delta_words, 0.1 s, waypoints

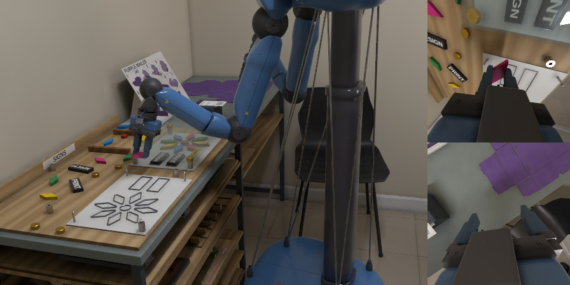R 137 562 2392, -25 87 43, 67 -17 72, 94. L -278 612 1580, -24 97 -2, 91 22 -34, 27. Base. Camera 1533, -2 35 94, 100 5 0

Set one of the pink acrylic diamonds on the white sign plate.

R right 0 tipaway 0 L left 16 near 62 ccw 1 close 7 B500500500
